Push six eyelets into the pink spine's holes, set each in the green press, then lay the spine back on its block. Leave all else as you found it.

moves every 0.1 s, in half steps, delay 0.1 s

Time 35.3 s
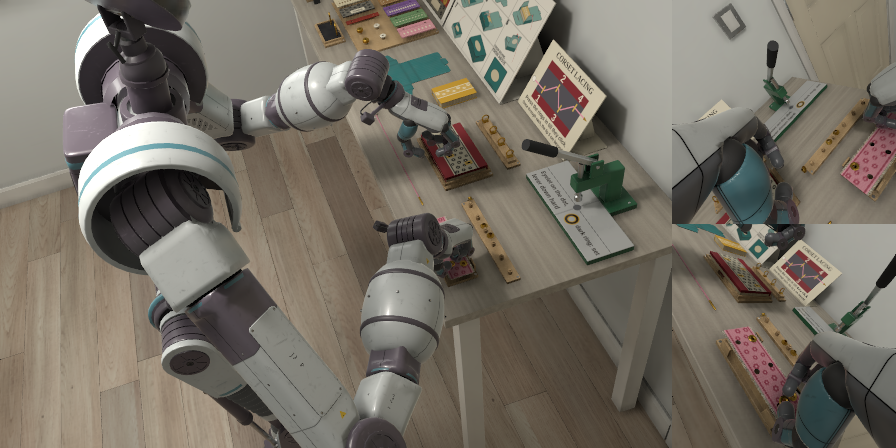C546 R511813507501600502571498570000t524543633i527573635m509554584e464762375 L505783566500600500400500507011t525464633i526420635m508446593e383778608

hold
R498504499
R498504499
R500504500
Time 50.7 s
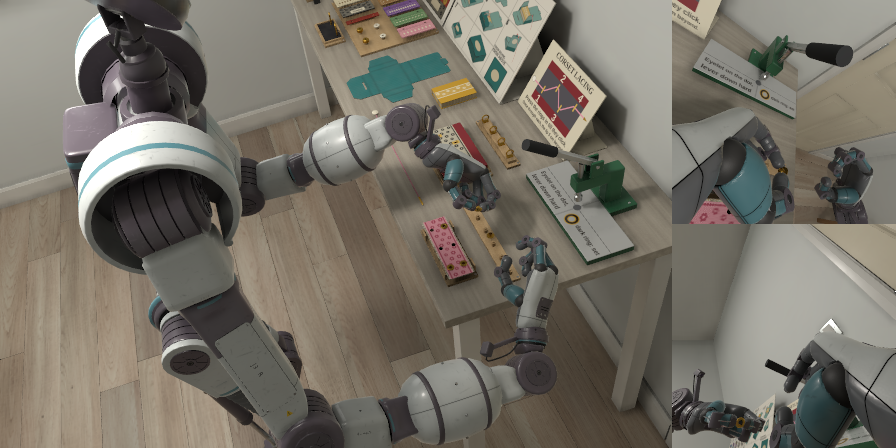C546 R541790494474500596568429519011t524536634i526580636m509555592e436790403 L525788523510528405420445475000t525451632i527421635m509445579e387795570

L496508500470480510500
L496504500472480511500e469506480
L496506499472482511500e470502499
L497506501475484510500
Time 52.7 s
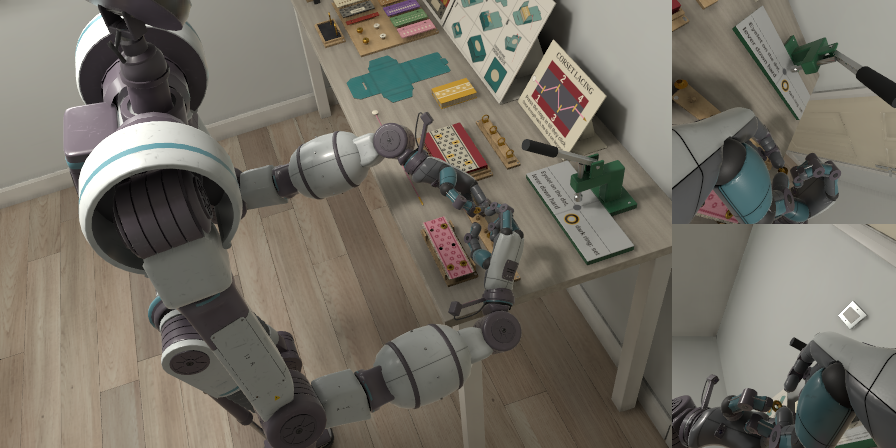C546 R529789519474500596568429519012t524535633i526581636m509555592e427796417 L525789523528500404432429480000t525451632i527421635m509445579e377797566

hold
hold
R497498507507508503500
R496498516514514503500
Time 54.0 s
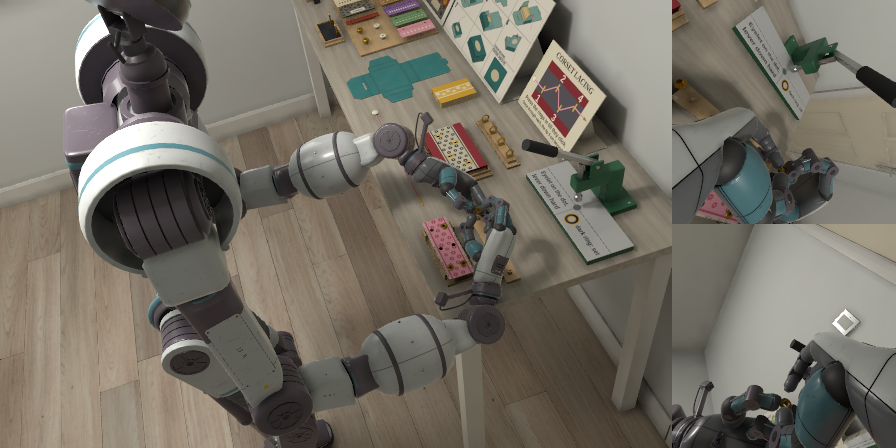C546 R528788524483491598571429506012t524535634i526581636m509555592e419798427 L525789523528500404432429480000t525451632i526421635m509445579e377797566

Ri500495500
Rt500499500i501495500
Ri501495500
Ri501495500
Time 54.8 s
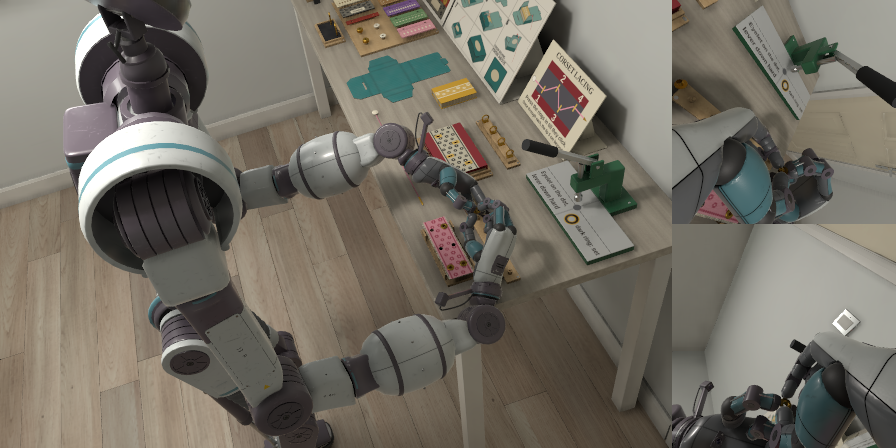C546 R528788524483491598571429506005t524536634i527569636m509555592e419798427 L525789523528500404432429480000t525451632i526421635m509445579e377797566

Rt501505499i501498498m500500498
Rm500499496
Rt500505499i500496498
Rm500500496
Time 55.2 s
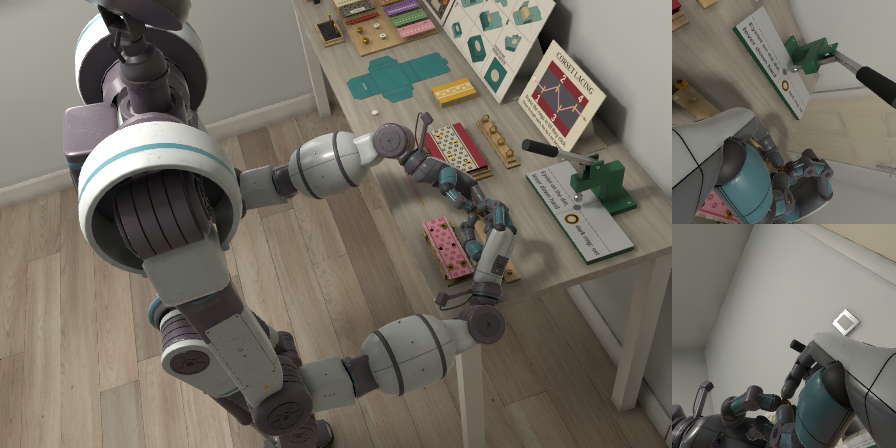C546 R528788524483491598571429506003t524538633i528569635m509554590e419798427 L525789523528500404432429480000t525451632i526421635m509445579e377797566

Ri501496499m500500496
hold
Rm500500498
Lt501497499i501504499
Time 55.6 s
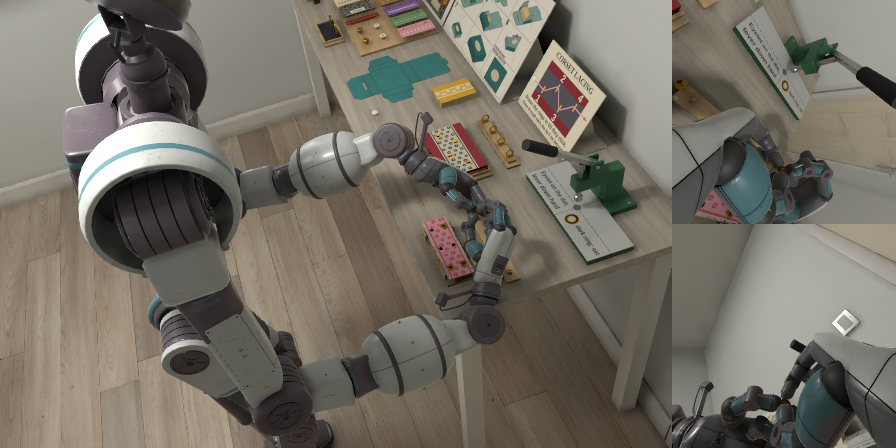C546 R528788524483491598571429506001t524539633i528568636m509554585e419798427 L525789523528500404432429480000t525450632i526421635m509445579e377797566

Lt500499500i500501500
Lt500501500i500499500
hold
Lt500502500i500499500
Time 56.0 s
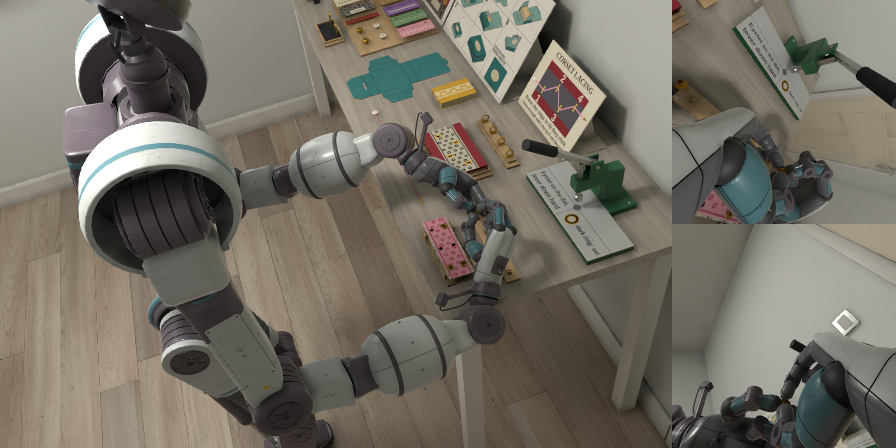C546 R528788524483491598571429506001t524539633i528568636m509554585e419798427 L525789523528500404432429480000t525450632i526421636m509445579e377797566

Li499498500
Lt500504500i499496500
Li499495500
hold
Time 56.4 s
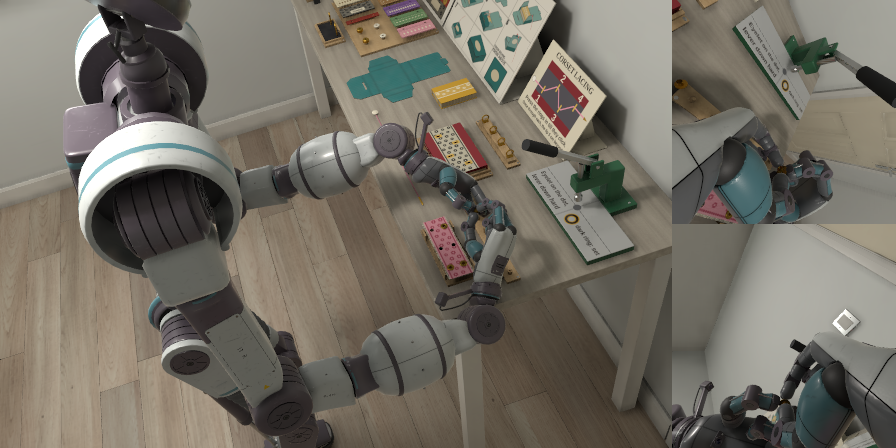C546 R528788524483491598571429506001t524539633i528568636m509554585e419798427 L525789523528500404432429480001t525453632i526418635m509445579e377797566

Rt501505498i500496498 Lt500506501i500500499m500501506
Lt500508501i501502500m500502509
Li501503500m500502509
Li500503500m500500507
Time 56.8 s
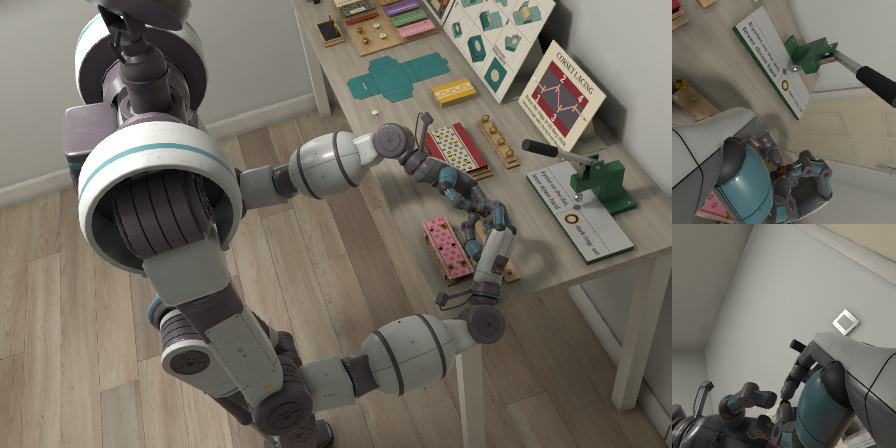C546 R528788524483491598571429506001t524540633i527568636m509554585e419798427 L525789523528500404432429480009t524461632i526416635m509446586e377797566

Lt500502501i500503500m500499505
hold
R501500498 L499500504i500502500
R502502484 L492500527
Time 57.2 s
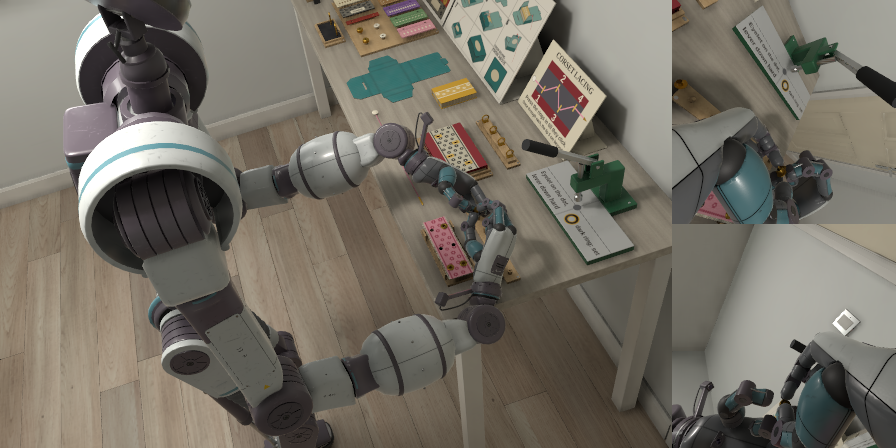C546 R528788524483491598571429506001t524540633i527568636m509554585e419798427 L525789523528500404432429480010t524463633i526419635m509446592e377797566

R502502471496502500500 L485500552503502499500
R497502475485504501500 L482498557512506496500m500500501
R490500488474506501500e487492433 L484494547520512493500
R485498494468508501500 L486492536526516493500
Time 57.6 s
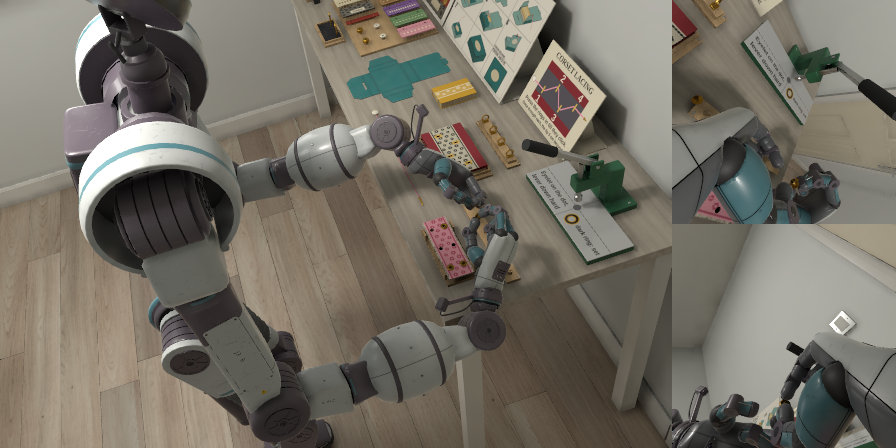C546 R528789520484498599571430510001t524540633i527568636m509554585e417798418 L522789533526505404430432478010t524464634i526420635m509446592e375794576

R485500494463508501500 L489492528531518492500
R484500496463508501500 L491492524533518491500
R484498496461508500500 L491494524533518491500
R482500497461508502500e537452381 L491492522531518491500
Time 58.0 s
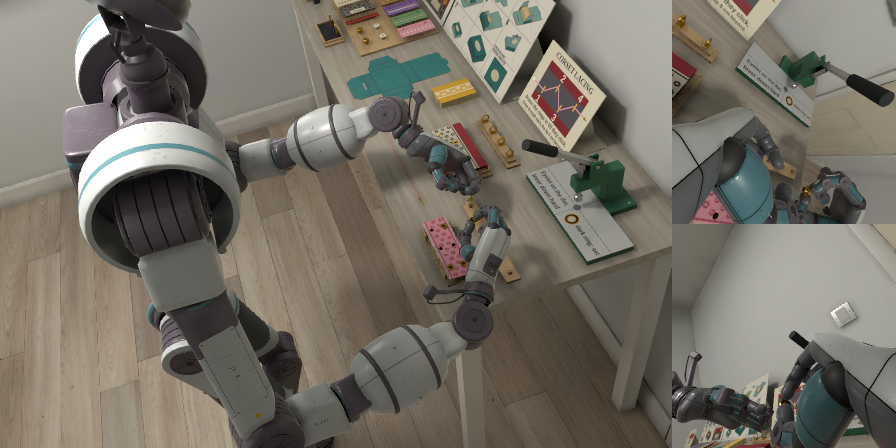C546 R525790519489524597573436524001t524540633i527568636m509554585e418793399 L519788539515526404423442473010t524464634i526420635m509446593e378790588

R484498498463508501500e560436375 L491492522530518490500
R486500497472508500500e563438398 L494494517524516492500
R492498499478506500500e554446426 L495496513519512496500
R492502499483504500500e552450443 L496498511516508498500
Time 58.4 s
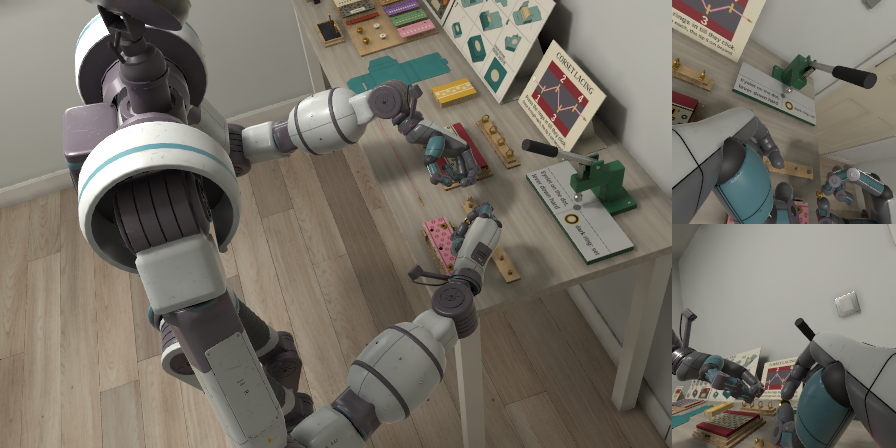C546 R522791519494546589575444534001t524540633i527568636m509554585e430781378 L517788543506543410417452472010t524464634i526420635m509446593e380786597

R494496500484504498500e556450449 L496494511515508495500
R490500498483502500500 L495498509514508497500
R491498501485502501500e505494493 L495496509515508495500
R493496502483504500500e464528527 L496492511515508495500
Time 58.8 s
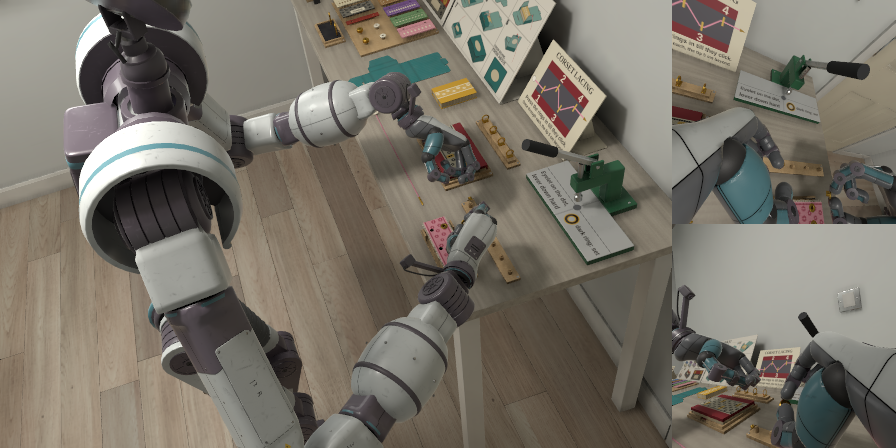C546 R521791519496557582576448539001t524540633i527568636m509554585e437774371 L515787545502553415414457471010t524464634i526420635m509446593e382783601

R493500502480504501500 L493496512515510495500
R493500502478506502500 L493496512517510496500
R491500501472506500500 L492496514524514494500
R487502499463508501500 L491494518531518492500
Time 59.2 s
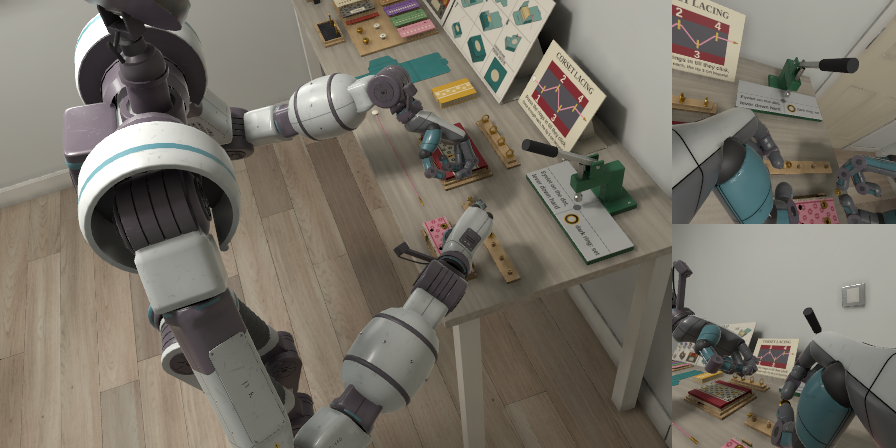C546 R519792519498568573578455544001t524540633i527568636m509554585e427782380 L514787548498563422411464473010t524464634i526420635m509446593e383780606

R487502499461508500500 L490492522532518489500
R488504504461510500500 L488494521531518491500
R488514508461508500500 L488494521533518491500
R491520512461508502500 L488492519533518491500
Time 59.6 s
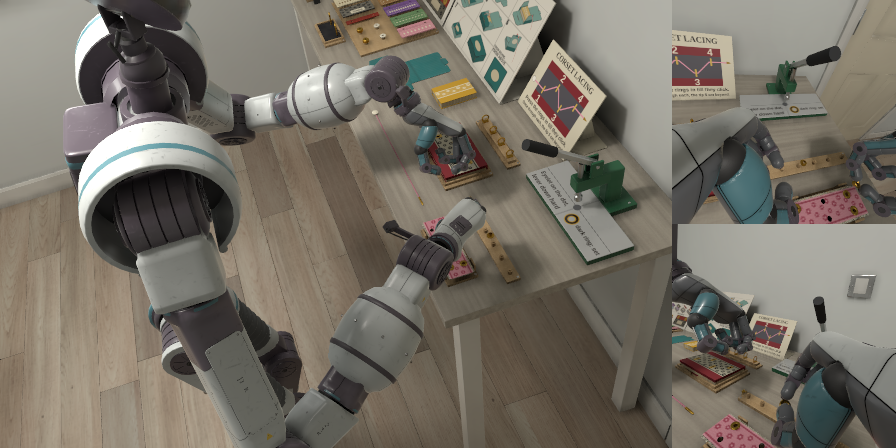C546 R516794518501585553581468549001t524540633i527568636m509554585e425788391 L511786553494580440405476478010t524464634i526420635m509446593e385774614

R496532516459508501500 L488494519531518491500
R497536520459508501500 L488496519531520491500
R496540522461508500500 L488494521531520491500
R496540522461508500500 L487494518533518491500
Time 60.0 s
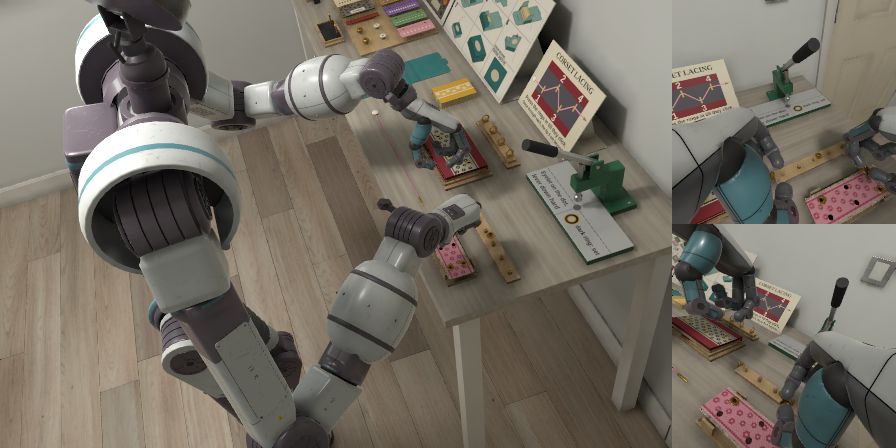C546 R515801520502596527584484551001t524540633i527568636m509554585e430792404 L509785558493592462402488487010t524464634i526420635m509446593e385768620

R497540520463506501500 L487494518533518491500
R498536516468506501500 L487496518531518491500
R498536510480504501500 L487498518529518492500
R498530506491500501500 L488496515527516491500
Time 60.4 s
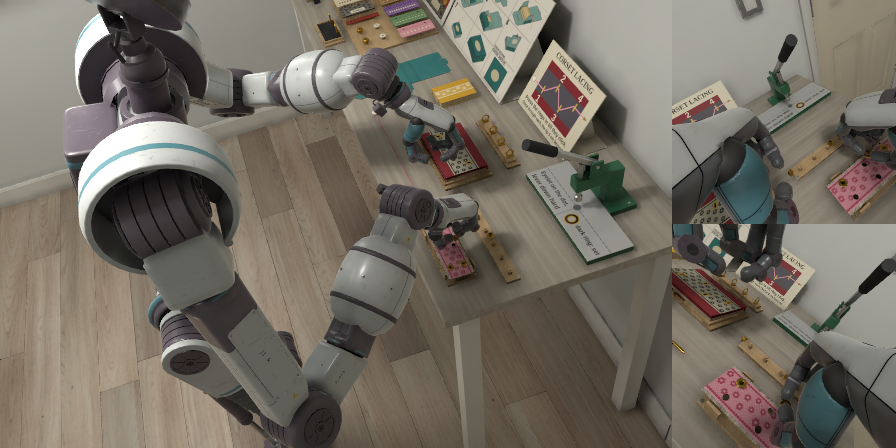C546 R515809523502600505587495550001t524540633i527568636m509554585e433794413 L506785563496598483400495497010t524464634i526420635m509446593e385764624

R499516502 L489496511522512493500
R500506500 L493498508517508496500
hold
L499500502
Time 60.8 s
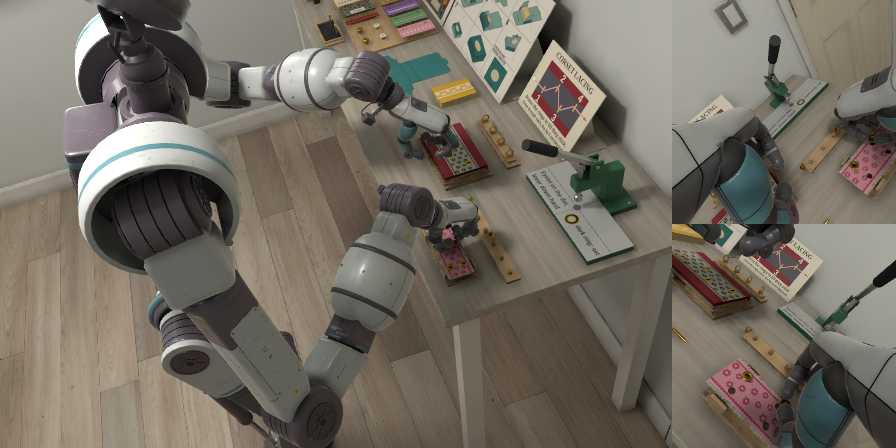C546 R514813523502600501587498550001t524540633i527568636m509554585e433794415 L504784567500600500400500506010t524464634i526420635m509446593e384761628

hold
hold
hold
R498500506
R496502509
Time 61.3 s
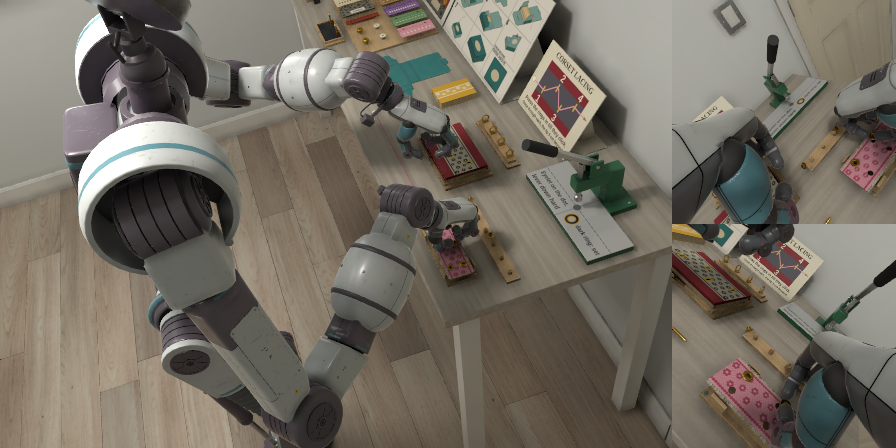C546 R514813523502600501587498550001t524540633i527568636m509554585e433794415 L504784567500600500400500506010t524464634i526420635m509446593e384761628

R497504507
hold
R500502500
R500502500
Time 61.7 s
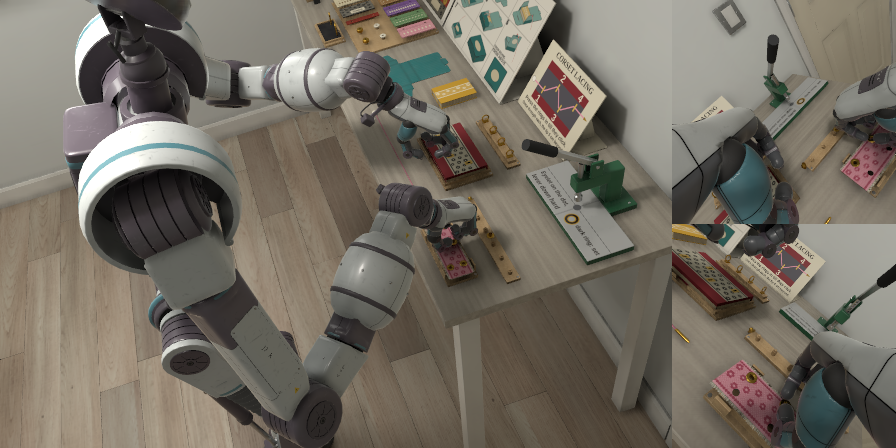C546 R514814524502600501587498550001t524540633i527568636m509554585e433794416 L504784567500600500400500506010t524464634i526420635m509446593e384761628

R500504500
hold
R500502500
R500504500
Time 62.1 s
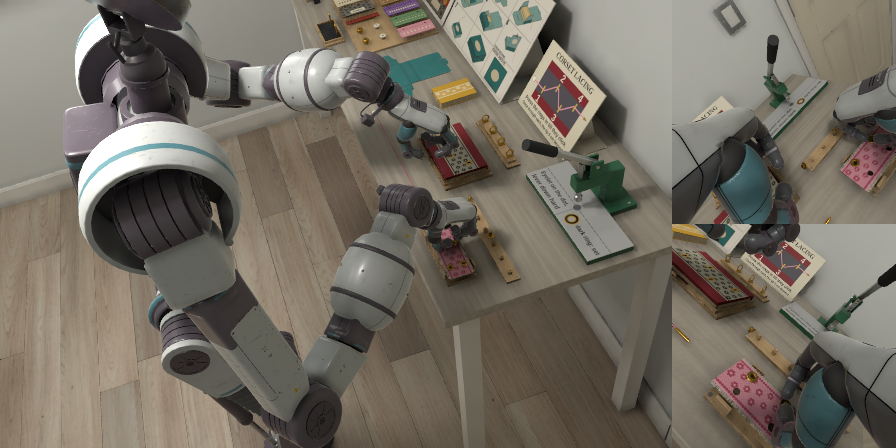C546 R514814524502600501587498550001t524540633i527568636m509554585e433794416 L504784567500600500400500506010t524464634i526420635m509446593e384761628

hold
R500504500
R500504500
R500500500
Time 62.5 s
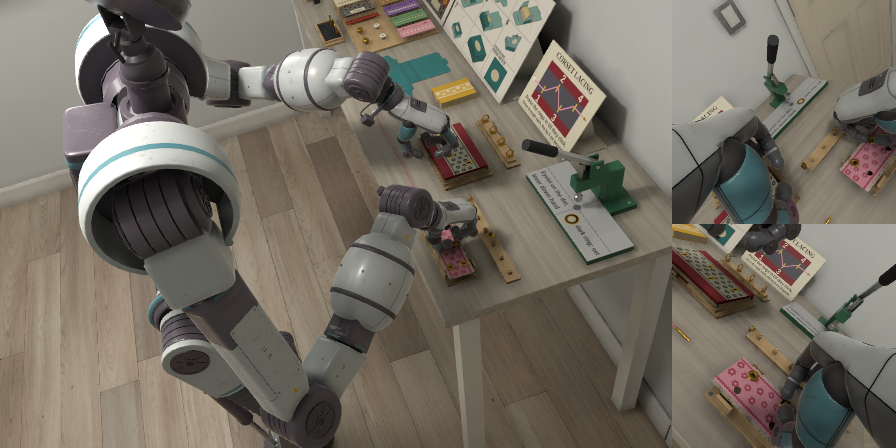C546 R514815524502600501587498550001t524540633i527568636m509554585e432794416 L504784567500600500400500506010t524464634i526420635m509446593e384761628

hold
hold
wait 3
Rt502504498i501497499
Rt501502500i500499500
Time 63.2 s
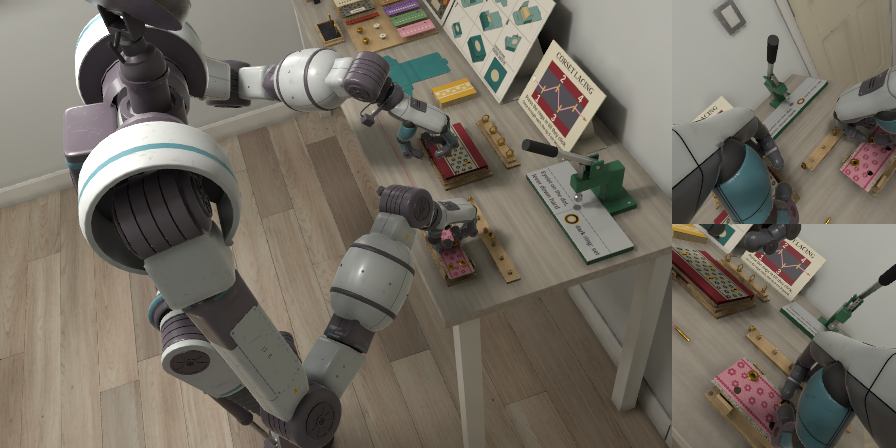C546 R514815524502600501587498550001t524540633i528568636m509554585e433794416 L504784567500600500400500506010t524464634i526420635m509446593e384761628

Rt500499500i500501500
hold
hold
Rt500498500i500502500
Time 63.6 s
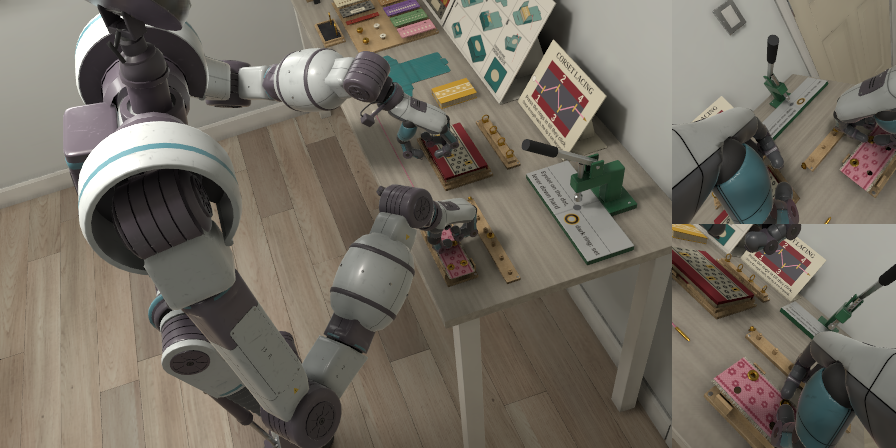C546 R514815524502600501587498550002t524539633i528568636m509554585e433794416 L504784567500600500400500506010t524464634i526420635m509446593e384761628

Rt500497500i499503500
Ri499504500
Rt500499500
Rt500502500i499503500m500500502
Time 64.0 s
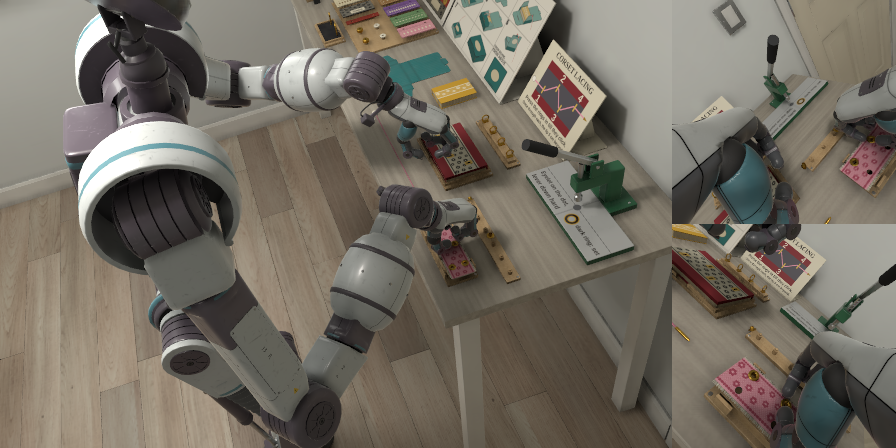C546 R514815524502600501587498550007t524536633i527572636m509554585e433794416 L504784567500600500400500506010t524464634i526420635m509446593e384761628

Rt500504500i499503500m500500505
R500498500i500502500m500500506
R500496500t501503500m500500505
R500494500
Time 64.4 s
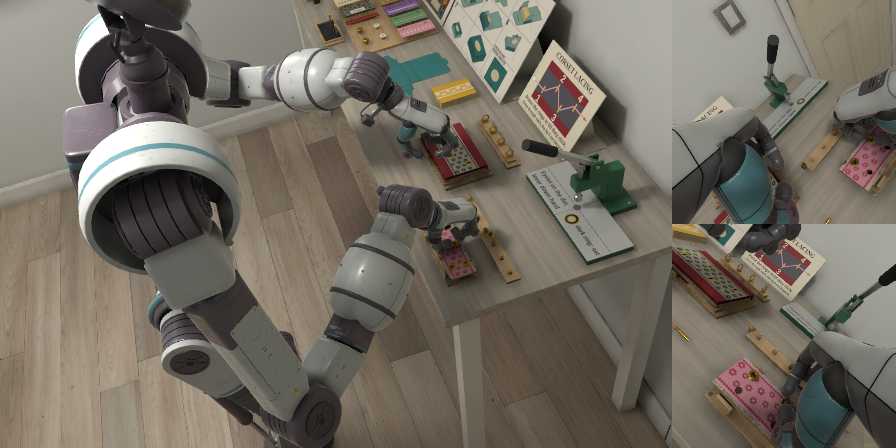C546 R514815524502600501587498550004t524540633i527575636m509554591e433794416 L504784567500600500400500506010t524464634i526420635m509446593e384761628

R500492500t500501500i500498500m499500502
R501494498t500504500i501495500
R501496496t500505500i501494500
Ri501494500
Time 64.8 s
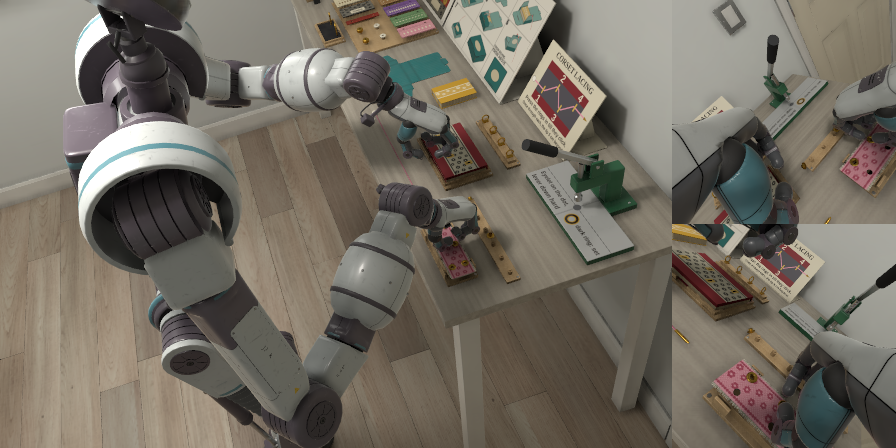C546 R514813524502600501587498550000t524543633i527572636m508554593e433794416 L504784567500600500400500506010t524464634i526420635m509446593e384761628

R503500497t500504500i500494500
R503504497t500504500
R501508498t500504500
R498512499t500504499
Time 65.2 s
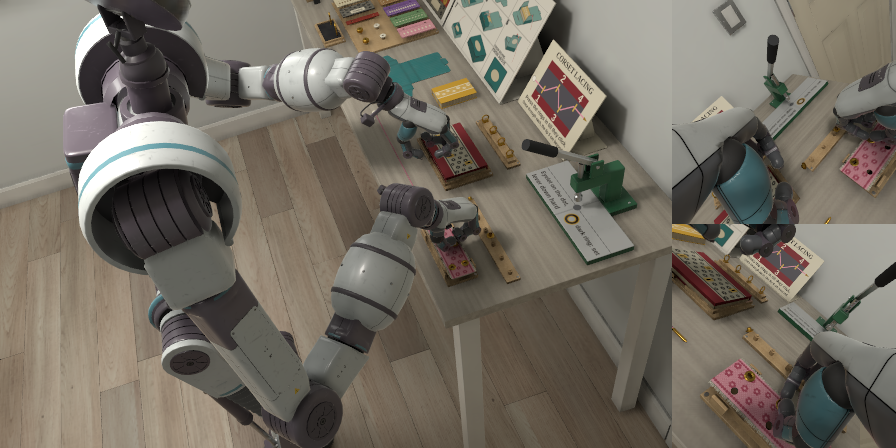C546 R514814524502600501587498550000t524548634i528566636m508554593e433794415 L504784567500600500400500506010t524464634i526420635m509446593e384761628

R500514500t500501499i500498499
R500516500t500502498i501496498m501500498
R498518499t501503498i501495498m501499496
R498518499t501505498i501494497
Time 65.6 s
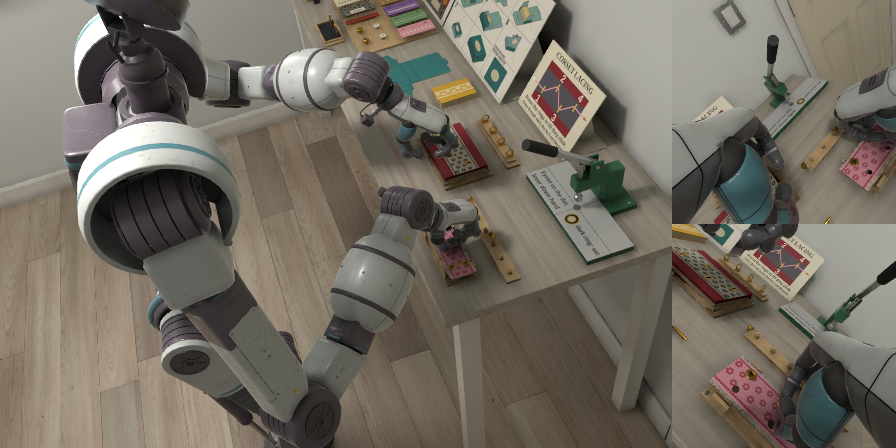C546 R515815524502600501587497550000t524549632i528565635m509554591e432794415 L504784567500600500400500506010t524464634i526420635m509446593e384761628

R498518499m500500496
R498518499m500500496
Rm500500496
Rm500500496
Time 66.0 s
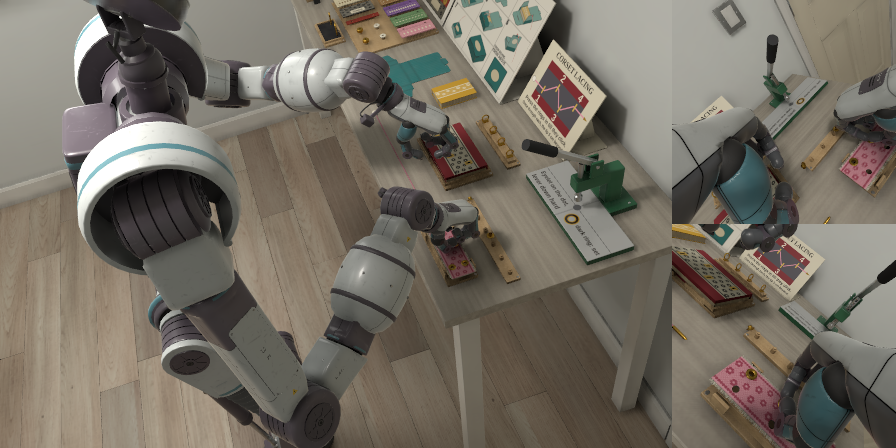C546 R515815524502600502587497550000t524549632i528564634m509553586e432794415 L504784567500600500400500506010t524464634i526420635m509446593e384761628

hold
R498516499m500500496
R498506499 L510506491500492500500
R498492499i501495499m500501497 L520514480500480500500
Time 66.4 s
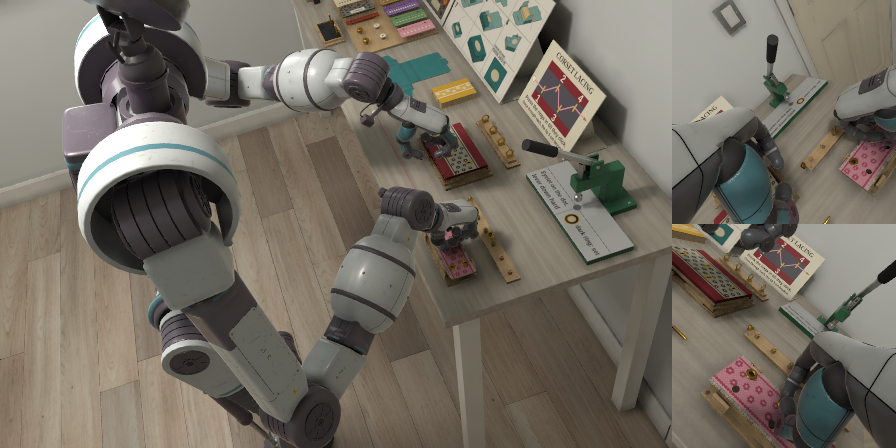C546 R515815524502600501587498550000t524549632i528564634m509553581e432794415 L505785566500600500400500504010t524464634i526420635m509446593e385762627

R501470496500500500500t500501499i500498499m500501501 L530522466500472500500
R507444492503500499500t500494500i499507500m500500507 L533526459500466500500
R523438472513496499500t500489501i498515500 L534530455502462501500
R543448448527492502500t500489502i498515501m499500508 L535532453503460499500
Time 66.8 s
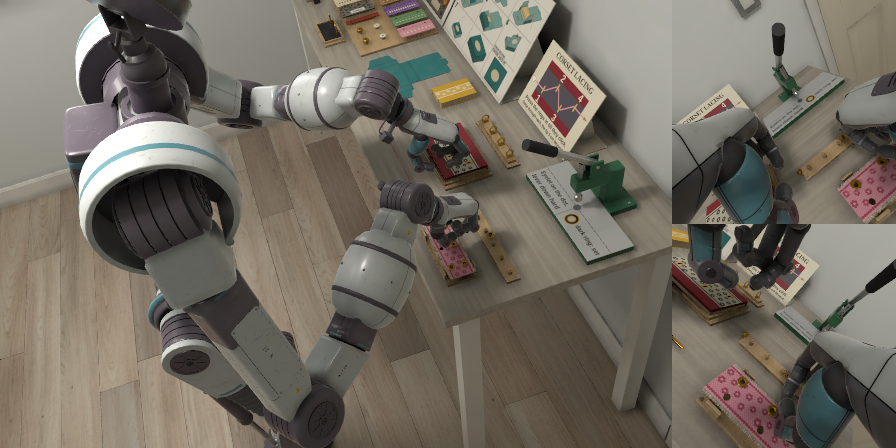C546 R515807523502600503586496550000t524546632i528568634m509554585e434794415 L510789560500600499401499484010t524464634i526420635m509446593e391770618

R557458428535490503500t500493501i499509501m499501507 L536534451503460499500
R563458424538490502500t500497500 L536534451502462501500
R563460424538490502500 L535534453502462501500
R563460425538490502500 L536534456503462499500e550530420
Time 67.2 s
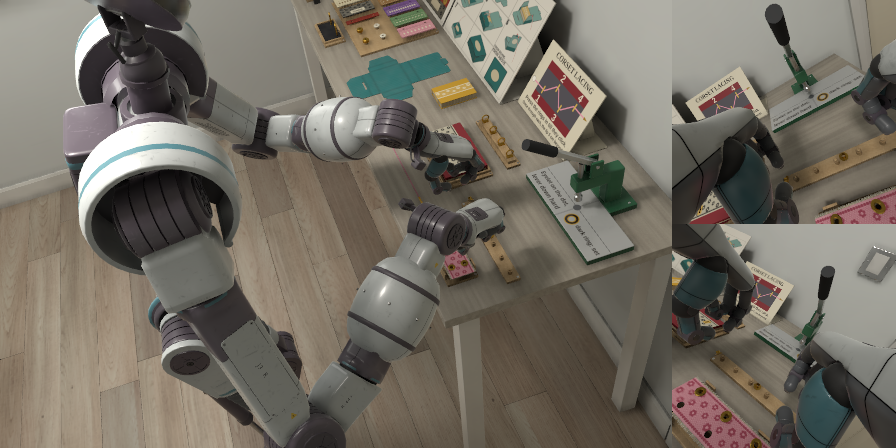C546 R527797509501596527583484554010t524537633i526580635m508554593e436789399 L518796550500600499410499457010t524464634i526420635m509446593e400780600

R559464430540490500500 L536534456503460499500e550524420
R555468435540490500500 L536532456502460501500
R538480450540490500500 L534532455502462501500
R520494469540490502500e486484465 L534534455502462501500
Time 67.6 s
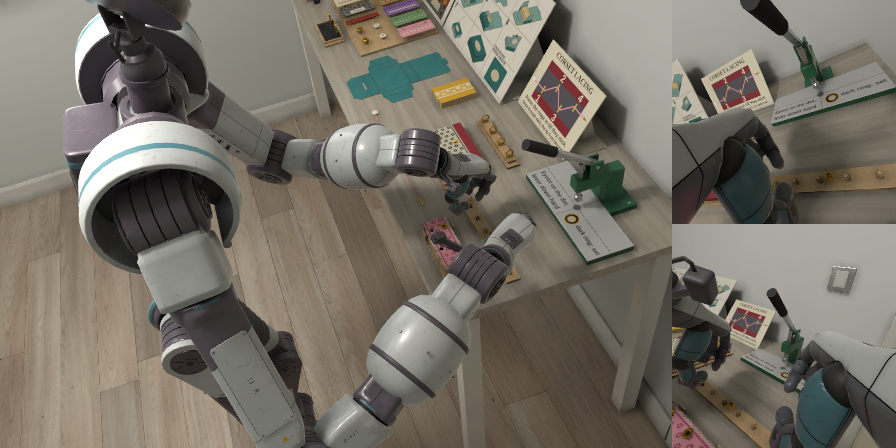C546 R540788496497584555578468553010t524537633i526580635m508554593e437778378 L526803540500600499428499430010t524464634i526420635m509446593e413787578

R508504486540490502500e477500487 L530538460502466501500
R505506493539490500500e476510506 L525540467503470499500
R503510497539490500500e471524525 L517542479503482499500
R501512496540490502500e468538550 L506542489
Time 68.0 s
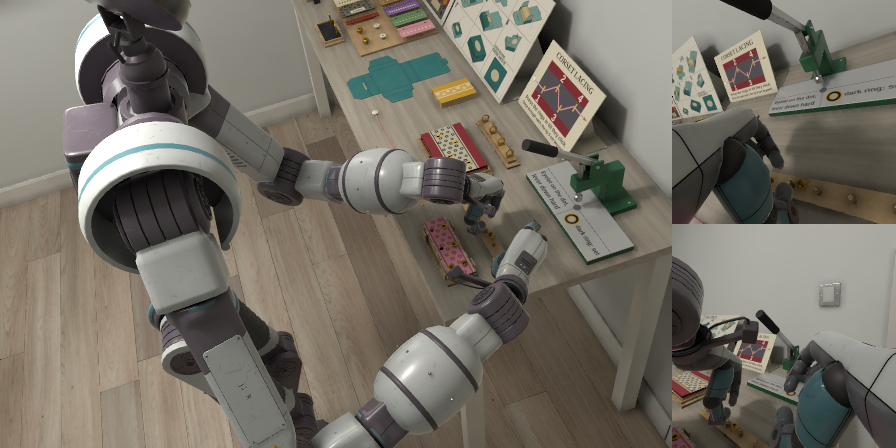C546 R541788494492566575574454548010t524537633i526580635m508554593e432780378 L532811533500600500444500417010t524464634i526420635m509446593e419789565

R501512498540490502500 L499530497500498500500
R500510500538490502500 L499512502
R502510501538490502500
R503512499538490502500
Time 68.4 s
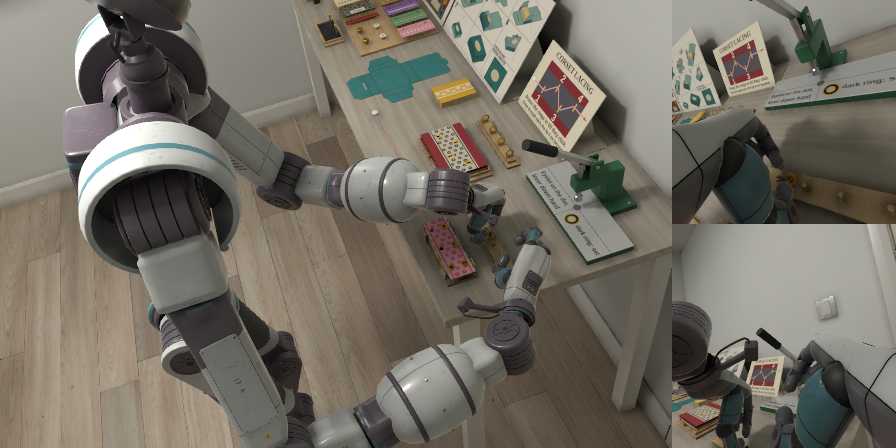C546 R541789494486542590571442539010t524537633i526580635m508554593e427789393 L532815533500600500445500416010t524464634i526420635m509446593e418789564

R503512499538490502500
R502512501538488502500
R501510503536488501500
R502508501534490500500 L500500500
